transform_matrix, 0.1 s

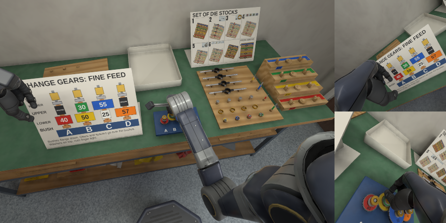R 526 -141 58, 0 1 -100, 98 -19 0, 0, tips 26 53 117, 17 54 124, 7 45 63, -10 43 56, -22 42 51. L 424 260 347, 0 0 -100, -100 0 0, 14, tips 15 -27 124, 15 -67 126, 7 -44 74, -10 -40 66, -21 -39 59. Base. Head -14 54. Camera 107 -14 682, 56 -15 -82, -25 -97 0
right matrix: 0.193 0.981 0.000 0.526 0.981 -0.193 0.010 -0.141 0.010 -0.002 -1.000 0.058; gripper: 0.000; thumb: 0.026 0.053 0.117; index: 0.017 0.054 0.124; middle: 0.007 0.045 0.063; ring: -0.010 0.043 0.056; little: -0.022 0.042 0.051
left matrix: 0.003 -1.000 -0.002 0.424 -1.000 -0.003 0.004 0.260 -0.004 0.002 -1.000 0.347; gripper: 0.014; thumb: 0.015 -0.027 0.124; index: 0.015 -0.067 0.126; middle: 0.007 -0.044 0.074; ring: -0.010 -0.040 0.066; little: -0.021 -0.039 0.059
base: 0.000 0.000 0.000
head: -0.249 0.950

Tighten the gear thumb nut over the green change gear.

right matrix: 0.202 0.979 -0.003 0.522 0.979 -0.202 -0.001 -0.147 -0.001 -0.003 -1.000 0.058; thumb: 0.019 0.062 0.113; index: 0.021 0.030 0.112; middle: 0.007 0.046 0.062; ring: -0.010 0.044 0.055; little: -0.022 0.043 0.050
left matrix: 0.002 -1.000 -0.001 0.423 -1.000 -0.002 0.006 0.259 -0.006 0.001 -1.000 0.347; index: 0.015 -0.067 0.125; middle: 0.006 -0.043 0.074
base: 0.000 0.000 0.001
